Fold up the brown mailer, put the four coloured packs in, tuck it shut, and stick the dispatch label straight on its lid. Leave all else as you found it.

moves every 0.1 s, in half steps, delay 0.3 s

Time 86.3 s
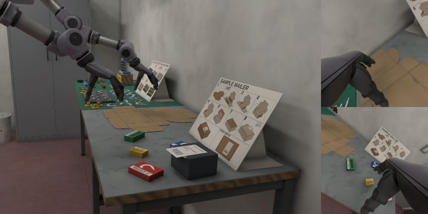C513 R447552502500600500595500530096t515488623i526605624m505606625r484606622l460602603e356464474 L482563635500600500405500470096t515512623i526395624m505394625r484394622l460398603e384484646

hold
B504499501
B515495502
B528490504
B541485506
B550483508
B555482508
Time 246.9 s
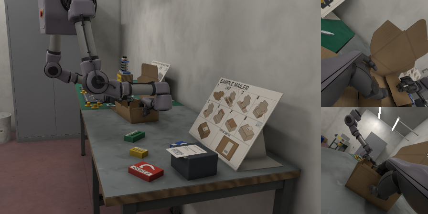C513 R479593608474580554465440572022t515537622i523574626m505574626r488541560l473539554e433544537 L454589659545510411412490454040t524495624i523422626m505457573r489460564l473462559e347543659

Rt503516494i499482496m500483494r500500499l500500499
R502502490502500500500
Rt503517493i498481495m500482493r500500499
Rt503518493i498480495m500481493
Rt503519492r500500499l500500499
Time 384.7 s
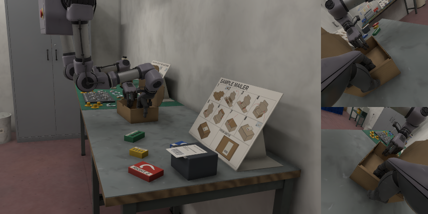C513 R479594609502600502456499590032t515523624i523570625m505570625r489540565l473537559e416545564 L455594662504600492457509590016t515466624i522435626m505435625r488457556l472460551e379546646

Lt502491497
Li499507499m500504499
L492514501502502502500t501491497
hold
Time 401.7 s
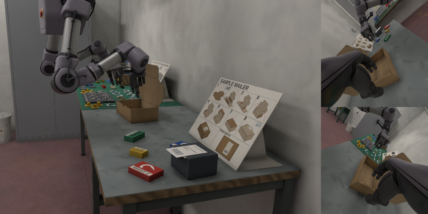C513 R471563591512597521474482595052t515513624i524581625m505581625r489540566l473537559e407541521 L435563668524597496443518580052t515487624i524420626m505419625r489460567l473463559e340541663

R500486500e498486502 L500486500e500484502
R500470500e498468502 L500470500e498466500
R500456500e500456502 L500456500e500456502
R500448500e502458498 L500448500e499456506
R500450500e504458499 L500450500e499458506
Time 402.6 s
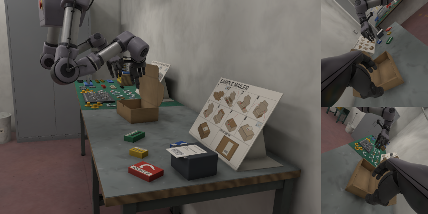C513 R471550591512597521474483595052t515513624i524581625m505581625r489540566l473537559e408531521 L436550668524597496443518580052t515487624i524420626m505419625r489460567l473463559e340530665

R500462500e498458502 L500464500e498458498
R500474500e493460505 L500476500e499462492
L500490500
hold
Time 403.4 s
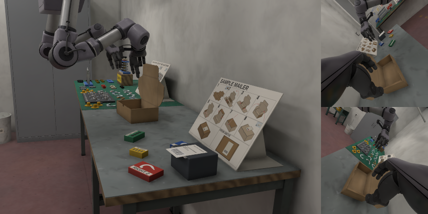C513 R471539591512597521474482595052t515513624i524581625m505581625r489540566l473537559e407517521 L436539668524597496443518580052t515487624i524420626m505419625r489460567l473463559e341516663

B496495500
B491487501
B484477502
B477468502
B472461503
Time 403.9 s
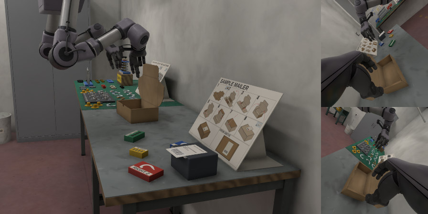C513 R471539590512597521474482595052t515513624i524581625m505581625r489540566l473537559e407517520 L435538668524597496443518581052t515487624i524420626m505419625r489460567l473463559e340516663

B468455503
B465450504
B463448504
B462447504
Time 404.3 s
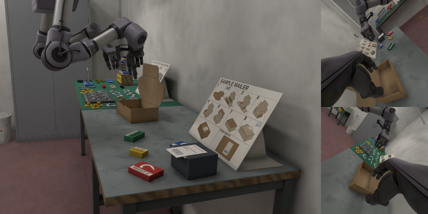C513 R468539575512597521473483595052t515513624i524581625m505581625r489540566l473537559e405517505 L432538652524597496443518580052t515487624i524420626m505419625r489460567l473463559e337516647

B462447504
B464449504
B466452503
B469456503
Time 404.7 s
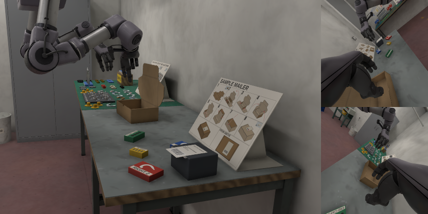C513 R465539553512597521472482594052t515513624i524581625m505581625r489540566l473537559e401517478 L428538629524597496442518580052t515487624i524420626m505419625r489460567l473463559e332516619

B474464503
B478470502
B485479501
B492488501
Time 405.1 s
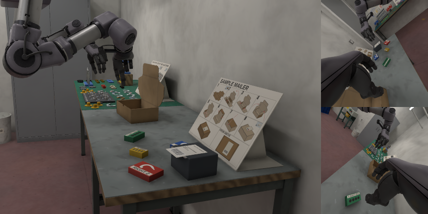C513 R460539524512597521471483594052t515513624i524581625m505581625r489540566l473537559e398517453 L423538600524597496441518579052t515487624i524420626m505419625r489460567l473463559e328516593

hold
hold
hold
hold
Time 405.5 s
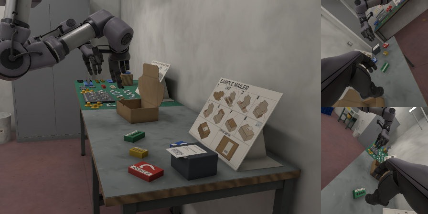C513 R459539512511597522471483594052t515513624i524581625m505581625r489540566l473537559e397517440 L421538588524597496441518578052t515487624i524420626m505419625r489460567l473463559e326516580

hold
hold
R515510468497524506500t500499500i500501500m500501500
R531520434494546509500t500496500i500504500m500504500
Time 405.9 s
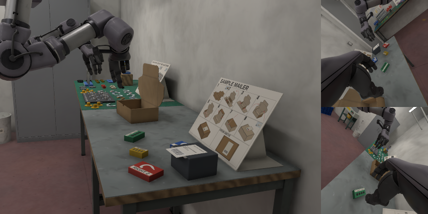C513 R459539513511597522471482594052t515513624i524581625m505581625r489540566l473537559e397517441 L421538589524597496441518578052t515487624i524420626m505419625r489460567l473463559e326516581

R541534411492552511500t500492500i501507500m500508500
R543546408494550511500t500490500i501510500m500510500
R545554408494546509500t500489500i501511500m500511500
R545560408495544507500t500490500i501509500m500509500
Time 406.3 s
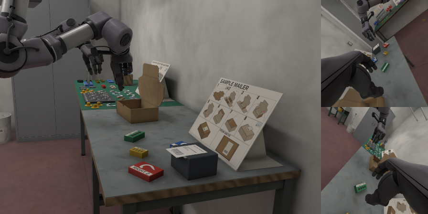C513 R462541506511598517487484598055t515512624i524582625m505582625r489540566l473537559e399511428 L421538589524597496441518579052t515487624i524420626m505419625r489460567l473463559e326516581

R545564410495544507500t500494500
R545566412495542507500
R544570416493542507500
R544578418493544507500
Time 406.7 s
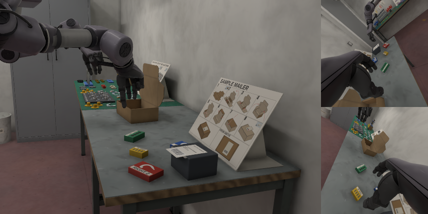C513 R472552486508599509523489597081t515499624i525595625m505595626r489540566l473537559e405493404 L421538588524597496441518578052t515487624i524420626m505419625r489460567l473463559e326516581

R539586433493542507500
R537590447495540507500
R521558473497526504500
hold
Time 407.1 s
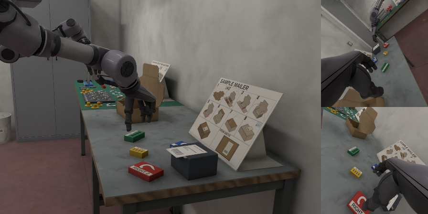C513 R482567467503600503552496585086t515496624i525597625m505597626r489540566l473537559e406491402 L421538589524597496441518578052t515487624i524420626m505419625r489460567l473463559e326516581

hold
R500500500498500500500
hold
hold
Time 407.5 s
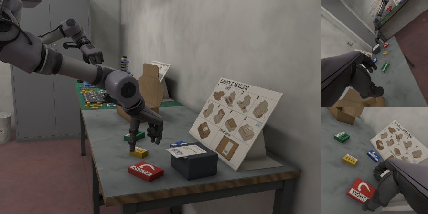C513 R486580460500600501568500573086t515496624i525597625m505597626r489540566l473537559e404499409 L421538589524597496441518578052t515487624i524420626m505419625r489460567l473463559e326516581

hold
hold
R502500502
hold
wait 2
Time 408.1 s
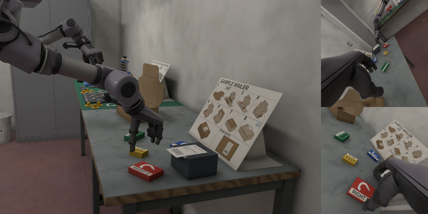C513 R486580460500600500568500573086t515496624i525597625m505597626r489540566l473537559e404499410 L421538589524597496441518578052t515487624i524420626m505419625r489460567l473463559e326516581

R502526500
R504550503500498500500
R503556505
R508552501
R510548502
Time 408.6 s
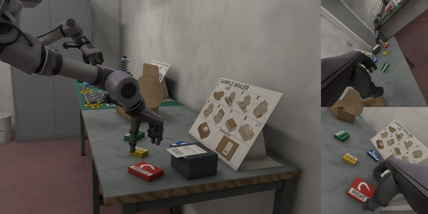C513 R487582460500600500568500573086t515496624i525597625m505597626r489540566l473537559e404501412 L421538588524597496441518578052t515487624i524420626m505419625r489460567l473463559e326516581

R510544504
R504540503
R500536500
R500522500
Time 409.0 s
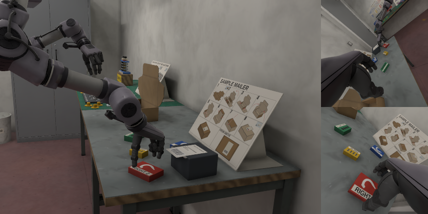C513 R488593461500600500567500574086t515496624i525597625m505597626r489540566l473537559e405507420 L421538588524597497441518578052t515487624i524420626m505419625r489460567l473463559e326516581

hold
hold
hold
Rt500503500i500498500m500499500
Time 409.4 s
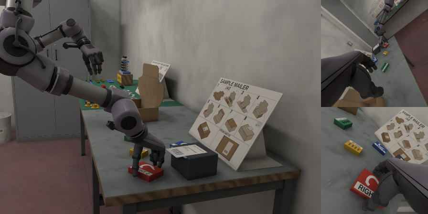C513 R489601461500600500567500574086t515496624i525597625m505597626r489540566l473537559e407511425 L421538589524597497441518578052t515487624i524420626m505419625r489460567l473463559e326516581

Rt500506500i499494500m500495500
Rt500506500
Rt500506500i499494500m500495500
Rt500506500i499494500m500495500
Rt500506500i499494500m500495500
Rt500505500i499495500m500495500
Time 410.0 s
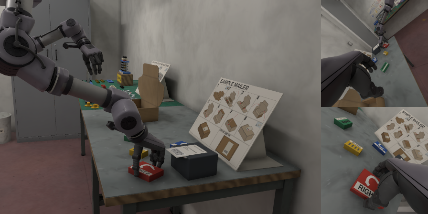C513 R489601461500600500567500574076t515502624i525592625m505593626r489540566l473537559e407511425 L421538589524597496441518578052t515487624i524420626m505419625r489460567l473463559e326516581

Rt500500501i500499500m500495500
Rm500495500
Rt500506500i500498500m500499499
Rt501515499i500494500m500497499r500500498l500500498
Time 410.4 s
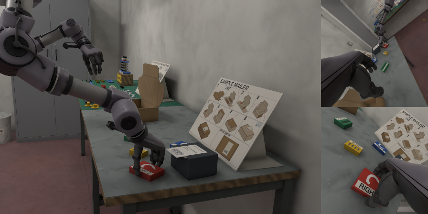C513 R489601461500600500567500574066t515506624i524587625m505588626r489540566l473537559e407511425 L421538589524597496441518578052t515487624i524420626m505419625r489460567l473463559e326516581

Rt501521498i499491500m500494499r500500497
Ri499490500m500492499r500500497l500500497
Ri499489500m500490499r500500497
Rr500500497l500500498
Rr500500497l500500498
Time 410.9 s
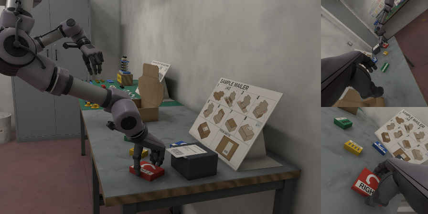C513 R489601461500600500567500574063t515509624i524586625m505587625r489540564l473538557e407511425 L421538589524597496441518578052t515487624i524420626m505419625r489460567l473463559e326516581

Rm500491499r500500497l500500498
R500496498
R496478497r500501497l500501498
R492458497
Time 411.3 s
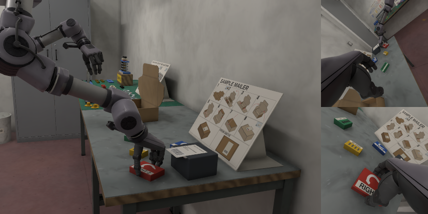C513 R489601461500600500567500574062t515509624i524585625m505586625r489540560l473538555e407511425 L421538589524597496441518578052t515487624i524420626m505419625r489460567l473463559e326516581

R485440495
R479426495r500501499l500501499
R478416498
R479408503
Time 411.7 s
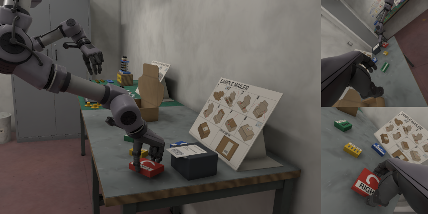C513 R488596461500600500567500574062t515509624i524585626m505586625r488541557l473538552e405508422 L421538589524597496441518578052t515487624i524420626m505419625r489460567l473463559e326516581

R481404505
R481410505
R487446504
R495480503
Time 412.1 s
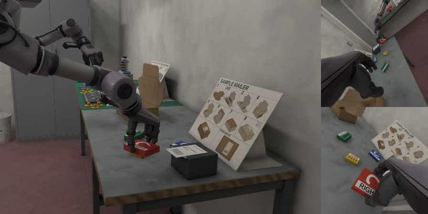C513 R484578461500600500567500574062t515509624i524585626m505586625r488542556l472539551e402497408 L421538589524597496441518578052t515487624i524420626m505419625r489460567l473463559e326516581

hold
hold
hold
B501500505
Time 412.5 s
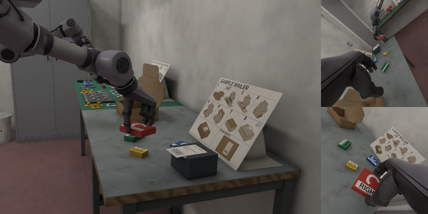C513 R481566461500600500567500574062t515509624i524585626m505586625r488542556l472539551e404487399 L421538588524597496441518578052t515487624i524420626m505419625r489460567l473463559e326516581

B502499515
B503498526
B504497537
B506497545
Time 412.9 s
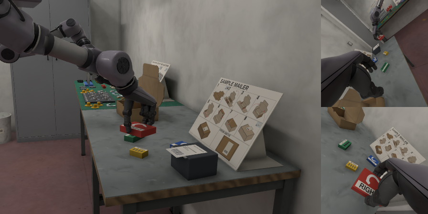C513 R481566462500600500567500574062t514509624i524585626m505586625r488542556l472539551e405486399 L421538589524597497440518578052t515487624i524420626m505419625r489460567l473463559e326516580

B507496553
B508495562
B508495568
B509495575
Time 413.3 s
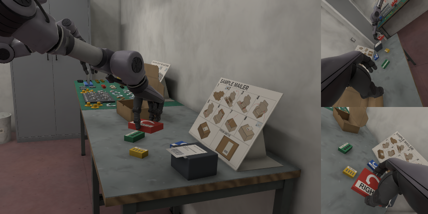C513 R488566473500600500559500581062t515509624i524585626m505586625r488542556l472539551e419487403 L415538593524597499433518572052t515487624i524420626m505419625r489460567l473463559e321516575

B510494577
Rt503518498m500492499r500501500l500501499 B510494580
B510494580
B510494579
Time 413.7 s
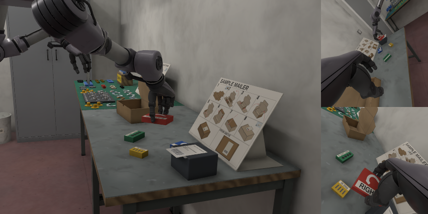C513 R498566498500600500541500591062t514509624i524585626m505586625r488542556l472539551e444487415 L402538600524597504420518557052t515487624i524420626m505419625r489460567l473463559e314516564

B509494576
B509495572
B508495567
Rt500518498 B508495562
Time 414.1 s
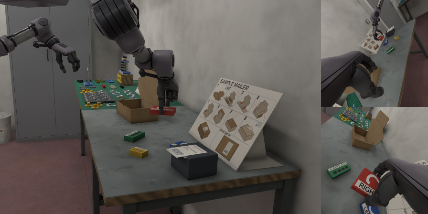C513 R503566529500600500518500598062t516509624i524586626m505586625r488543556l472540551e471487435 L385538605523597510408518536052t515487624i524420626m505419625r489460567l473463559e308516549

B506496552
B505497544
B504498536
B503498525
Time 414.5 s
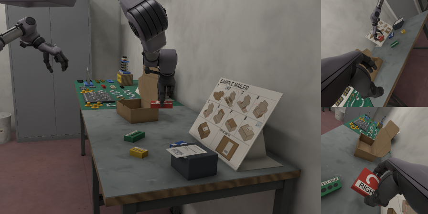C513 R501566555500600500498500600062t516509624i524586626m505586625r488543556l472540551e489487457 L370538606520597514403518516052t515487624i524420626m505419625r489460567l473463559e307516535

B502499514
hold
hold
hold
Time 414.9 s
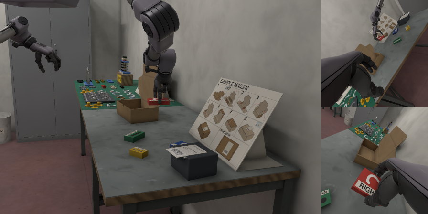C513 R498566569500600500487500599062t515509624i524585626m505586625r488543556l472540551e497487470 L362538605518597516402518505052t515487624i524420626m505419625r489460567l473463559e307516527

hold
hold
R483486540500494500500
R465476581500488500500
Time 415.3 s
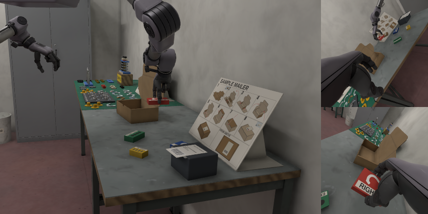C513 R498566570500600500486500599062t515509624i524585626m505586625r488543556l472540551e497487471 L362538605518597516402518504052t515487624i524420626m505419625r489460567l473463559e307516527

R455480604500488500500
R455490602500488500500
R455496604500488500500
R456500606500490500500
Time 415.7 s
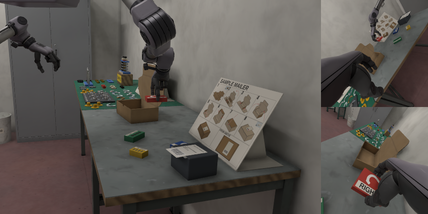C513 R496564576500600500483500599062t514508624i524585626m505586625r488543556l472540551e492495477 L362538605518597516402518504052t515487624i524420626m505419625r489460567l473463559e307516527

R455504604500490500500t503518499
R455508604500490500500
R455510602500490498500
R455512600500490498500
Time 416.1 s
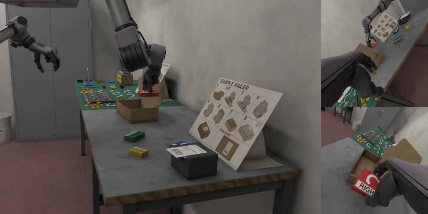C513 R484562601500600500474500596062t514509624i524585626m505586625r488543556l472540551e473515500 L362538605518597517402517504052t515487624i524420626m505419625r489460567l473463559e307516527

R455518602500490500500
R457524600502490500500
R461540593502488498500t500518498
R467550578500488498500
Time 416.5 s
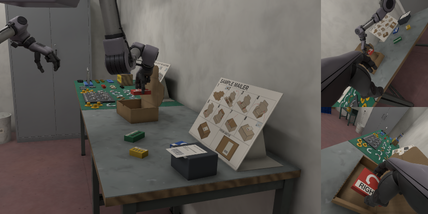C513 R474565623500600500466500594062t516508624i524585626m505586625r488543556l472540551e457521526 L362538605518597517402517504052t515487624i524420626m505419625r489460567l473463559e307516527

R480534545
R494510513
hold
R503502496502500500500
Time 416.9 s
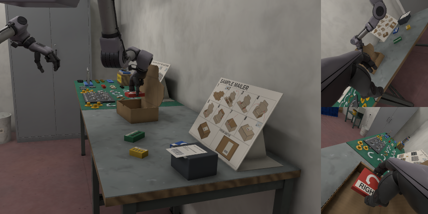C513 R465573643500600499457501590062t515508624i524585626m505586625r488543556l472540551e450516548 L361538605518597516402517504052t515487624i524420626m505419625r489460567l473463559e307516527

hold
R502500498
hold
hold
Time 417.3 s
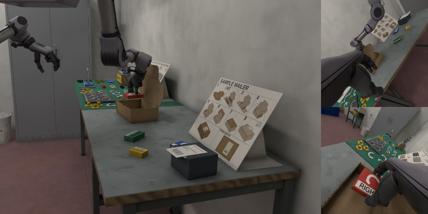C513 R464574645500600500457500590062t515508624i524585626m505586625r488543556l472540551e450516550 L362538605518597516402518504052t515487624i524420626m505419625r489460567l473463559e307516527

hold
hold
R502500500
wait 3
R500530500
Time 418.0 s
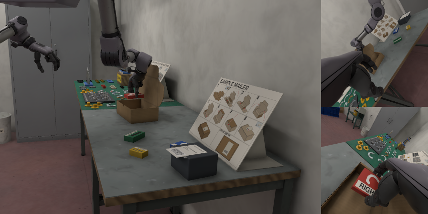C513 R465574645500600500457500590062t515508624i524585626m505586625r488543556l472540551e450516549 L362538605518597516402518504052t515487624i524420626m505419625r489460567l473463559e307516527

R500560500
R500574498
R500570500
R500564500
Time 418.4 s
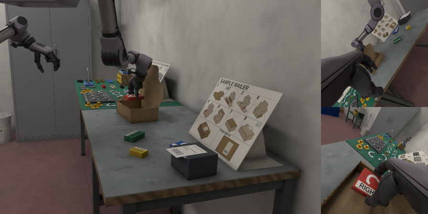C513 R465579645500600500457500590062t515508624i524585626m505586625r488543556l472540551e450516550 L362538605518597516402518504052t515487624i524420626m505419625r489460567l473463559e307516527

R500556500
R500548500
R500534500t502518498
R500516500
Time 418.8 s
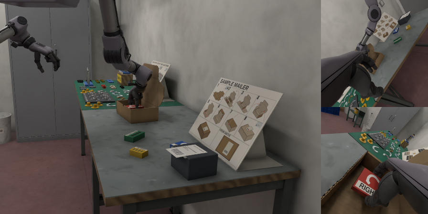C513 R465594645500600500457500590062t515508624i524585626m505586625r488543556l472540551e452514554 L362538605518597516402518504052t515487624i524420626m505419625r489460567l473463559e307516527

R500506500
hold
R500500500
Rt502514500i499493500m500494500
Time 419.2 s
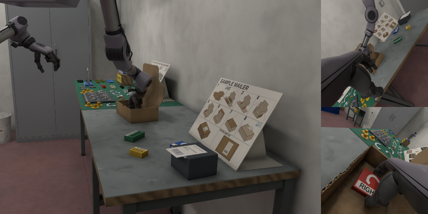C513 R465600645500600500457500590062t515508624i524585626m505586625r488543556l472540551e453511559 L362538605518597516402518504052t515487624i524420626m505419625r489460567l473463559e307516527

Rt501505500i500498500m500498500
Rt500499500i500501500m500500499
Rm500501500
hold
Rt499500500i500501500m500501500
Rt500498500i500503500m500503500
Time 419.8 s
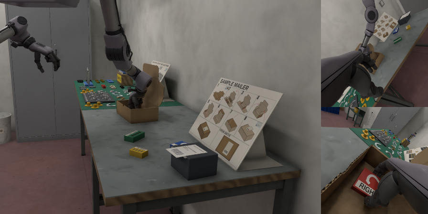C513 R465600645500600500457500590065t515506624i524587626m505587625r488543556l472540551e453511559 L362538605518597516402518504052t515487624i524420626m505419625r489460567l473463559e307516527

Rt500493500i501507500m500506500r500499503l500499502
Rt500494500i501505500r500499505l500499504
Rt500497500i500502500m500502500r500499505l500499505
Rr500499505l500499505
Rr500499504l500499504
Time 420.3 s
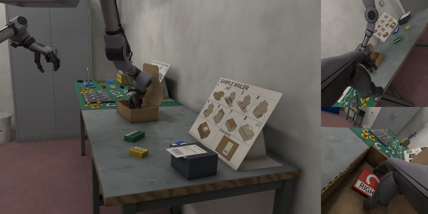C513 R465600645500600500457500590075t515502624i525592626m505592626r488542558l472540552e453511559 L362538605518597516402518504052t515487624i524420626m505419625r489460567l473463559e307516527

R500494500r500499504l500499503
R500470502l500499502
R498442500
R498428498
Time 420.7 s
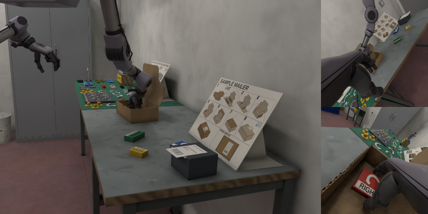C513 R465600645500600500457500590077t515500624i525593626m505593626r489541564l473538558e453511559 L362538605518597516402518504052t515487624i524420626m505419625r489460567l473463559e307516527

R500426498
R502426500
R500430502
R500460500
